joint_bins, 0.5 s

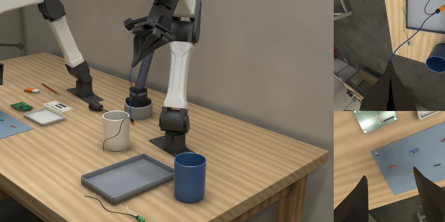R joints -1 21 79 77 86 0, 396 -294 124, 6 7 -100, 1 100 7, 75. L joints -41 -23 80 87 79 44, 255 384 324, 57 23 -79, -82 22 -53, 0. Camera 921 1447 681, -55 -76 -36, -81 58 1

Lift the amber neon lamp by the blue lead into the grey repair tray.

128 128 128 128 128 128 255 123 129 128 127 130 134 0
